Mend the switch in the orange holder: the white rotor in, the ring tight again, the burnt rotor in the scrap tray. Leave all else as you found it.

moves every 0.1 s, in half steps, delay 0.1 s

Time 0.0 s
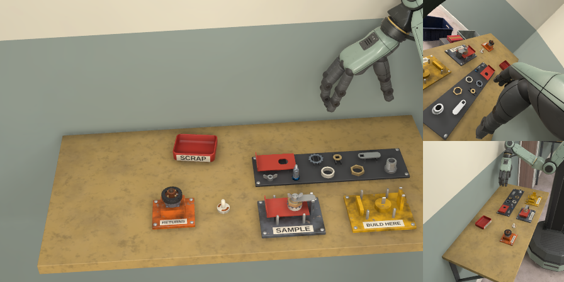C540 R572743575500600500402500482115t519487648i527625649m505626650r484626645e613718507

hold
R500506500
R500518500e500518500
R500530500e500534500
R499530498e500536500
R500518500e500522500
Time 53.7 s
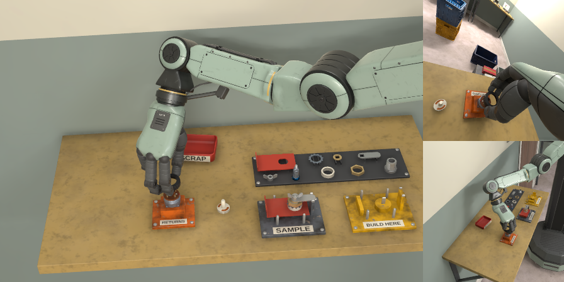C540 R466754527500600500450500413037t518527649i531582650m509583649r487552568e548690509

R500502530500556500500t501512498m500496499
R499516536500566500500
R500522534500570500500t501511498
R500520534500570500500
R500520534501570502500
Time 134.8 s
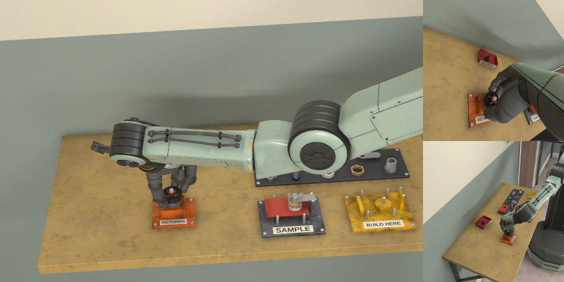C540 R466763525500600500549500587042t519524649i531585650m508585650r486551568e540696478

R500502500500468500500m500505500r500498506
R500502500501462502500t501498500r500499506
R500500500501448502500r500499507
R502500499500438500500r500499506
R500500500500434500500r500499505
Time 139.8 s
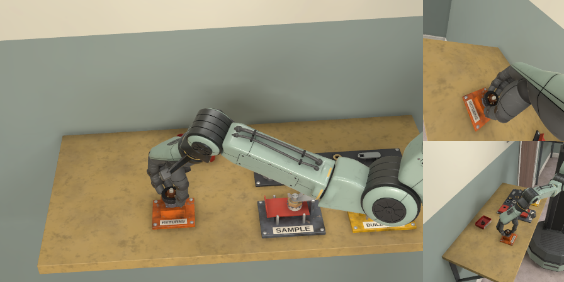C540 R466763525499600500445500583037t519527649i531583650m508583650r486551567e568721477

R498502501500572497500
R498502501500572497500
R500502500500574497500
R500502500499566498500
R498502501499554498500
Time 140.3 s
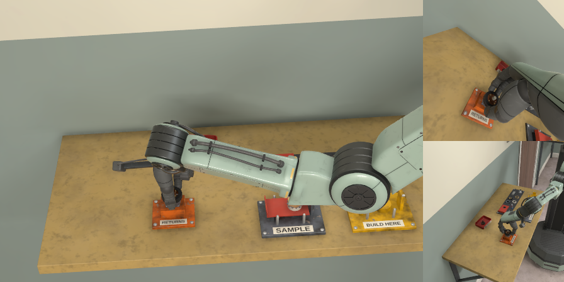C540 R466763525499600500510500599037t518527649i531583650m508583650r486552567e552709476

R500500500499546498500
R501502502499542498500t504513497i500496499
R501502502499530498500
hold
hold
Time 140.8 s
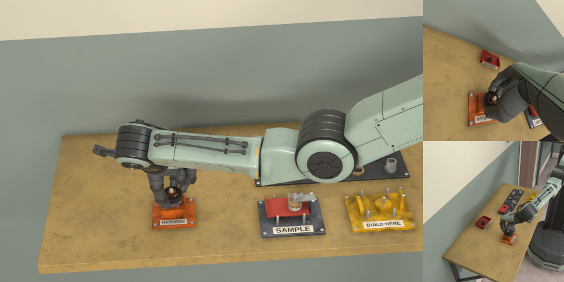C540 R466763525500600501550500586037t518528648i531583650m508584650r486552567e538694478

Rt504510498
Rt501504500i500498500m500498500
R500500500499498498500t499500500i500501500m500501500
R500500500499492498500t499500500
R500502500498476501500t500500499i500501500m500501500
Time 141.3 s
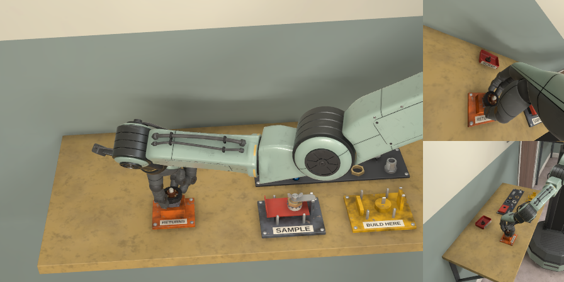C540 R466763525500600501550500587039t518526649i531584650m508584650r486552567e538694478

R500502500498462501500t500499500i500501500m500501500
R503500500500456500500t500498500i500503500m500502500
R503500500500446500500t500495500i500505500m500506500r500499502
R500502500500436500500t501495500i500505500r500498506
R500502500500430500500t501497500r500499508
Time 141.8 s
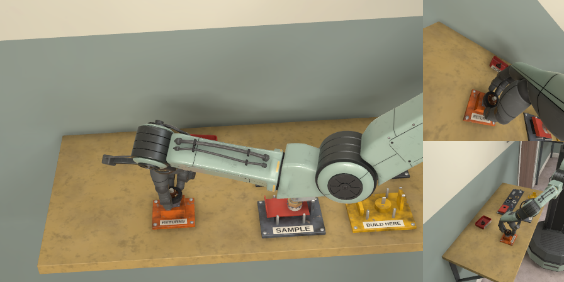C540 R466763525500600500510500599047t518522648i531588650m508589650r486551568e553711476

R500500500500428500500t501500500m500501500r500499507
R502500499501426502500r500499506
R502500499500428503500r500499505
R500500500498432501500
R498500501498434501500
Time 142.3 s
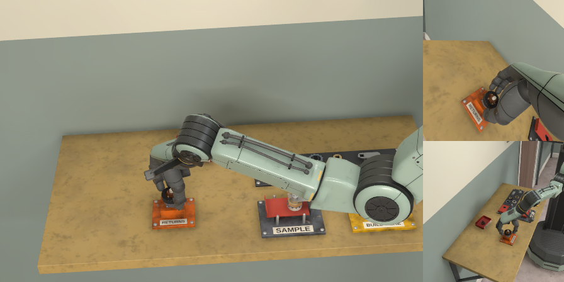C540 R467763525500600500450500587051t519521648i531591650m508591650r487549578e567720476

R500502500498436501500
R500502500498438501500
R500500500498438501500
R500500500498442501500
R500500500498464501500
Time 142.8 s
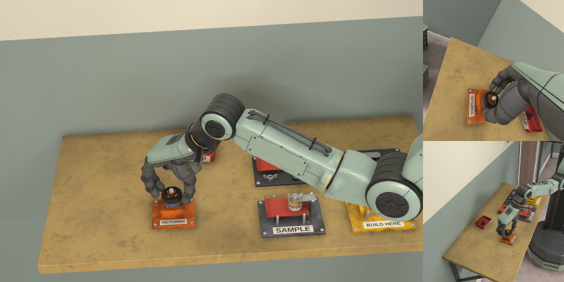C540 R466763525500600501407500537051t519521648i531591650m508591650r487549580e573722483

hold
hold
hold
Rt500501500i499498500m500498500
Rt500505500i499495500m500495500
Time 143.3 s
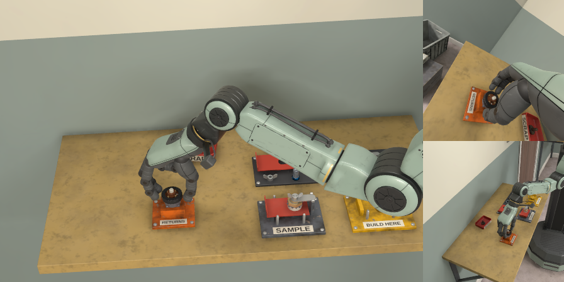C540 R466763525500600500404500527051t519521648i531591650m508591650r487549580e573722484

R500500500500502500500m500495500
R500500500500508500500i500495500m500495500
R500500500500530500500t500499500i500495500m500495500
R500500500500552500500i500495500m500495500
R499500498502562499500t500501500i500499500m500499500
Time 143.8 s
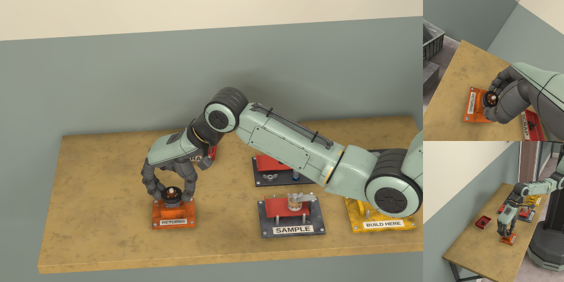C540 R466763525500600500407500537041t519525648i531585650m508585650r487549580e573722483

R499500498502564499500t501513498i499495499m500494498r500500498
R502500499500560500500t502525495i499489497m499489496r500500496
R503500500500548500500t503531491i498485496m499485494
R501500502502540499500t503529492r500500497
R500500500502538499500t502530491i498483495m500483494r500500497
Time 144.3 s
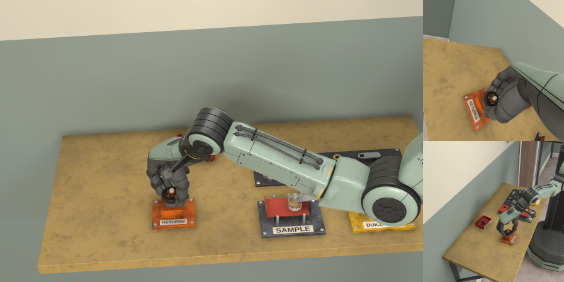C540 R466763525499600500440500580036t520528648i531582650m508583650r487549576e569721477

R500498500502536499500m500484494r500500497
R500498500499536498500r500500497
R500498500499536498500t502524494i498487497m500487496r500501497
R500500500500536500500t501521495i498489497m500488496r500501497
R501500502502538499500t503523494i498488497r500501497
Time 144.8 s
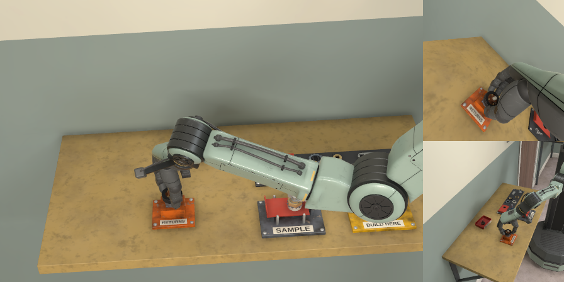C540 R466763525500600500472500596035t518528648i531582650m508583650r487549572e562717476

R503500500502538499500t505526493i498487497m499485495r500501497
R500500500500538500500m499486495
R500500500500538500500t503522495i498489497m499488496r500501498
R500498500500530500500r500501499
hold
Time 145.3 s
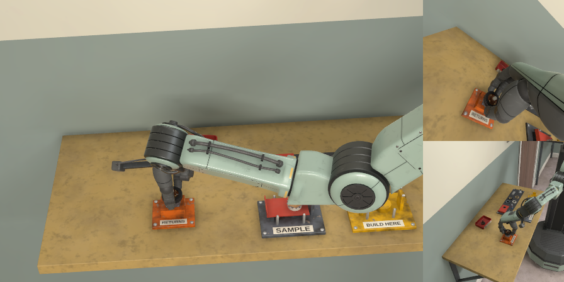C540 R466763525499600500508500600035t519528648i532581650m508583650r486551568e553710475

hold
hold
hold
R500500500500512500500
R500500500500524500500
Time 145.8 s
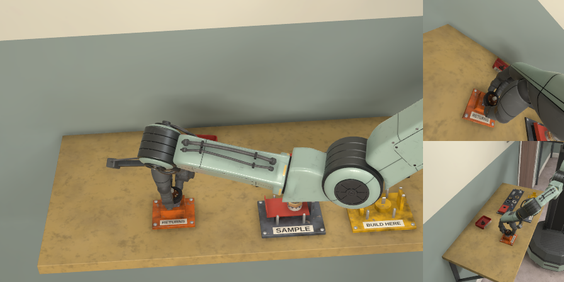C540 R466763525499600500515500599036t519527649i531581650m508582650r486552567e550707476

R500498500500528497500
R502498499500526497500
R502498499500516500500
hold
hold
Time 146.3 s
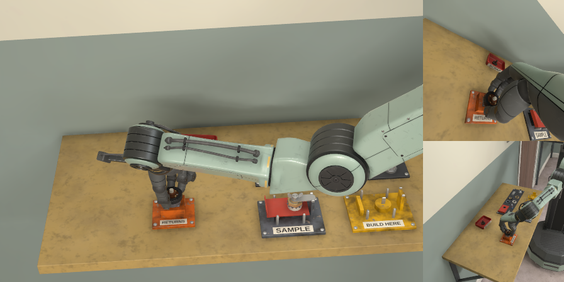C540 R466763525500600500534500594036t519527649i531581650m508582650r486552567e544701477

hold
R500500500
R500500500500506500500
R500500500500518500500
R500500500500526500500
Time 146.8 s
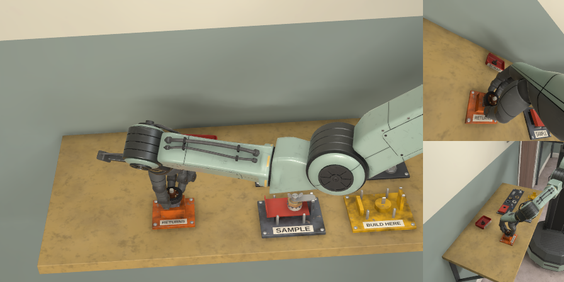C540 R466763525500600500538500593036t519527649i531581650m508582650r486552567e542699477

R500500500500528500500
R500498500500520500500
R500498500500510500500
hold
hold
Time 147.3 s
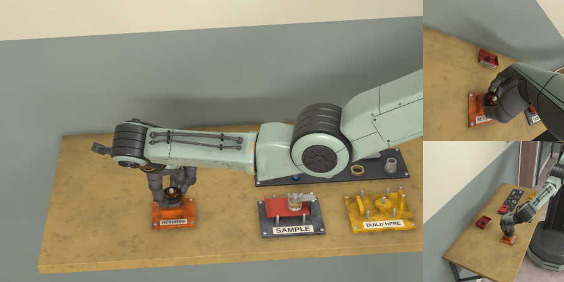C540 R466763525500600500553500585036t519527649i531581650m508582650r486552567e537692479

Rt502517496i498492498m500492497
R500500500500498500500t501506499i499497499m500497499
R502500499500496500500t500499500i500501500m500501500
R502498499500494500500
R500500500500480500500t500499500m500501500
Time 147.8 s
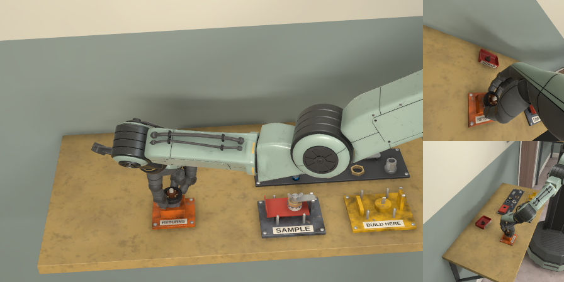C540 R466763525500600500552500586039t520525649i531583650m508583650r486552567e537692478

R500500500500464500500i500501500m500501500
R502500499500458500500t500498500i500503500m500503500
R502500499500454500500t500494500i500508500m500508500r500499504
R500500500500444500500t500495500r500499506
R500500500501434502500t500498500m500504500r500499507
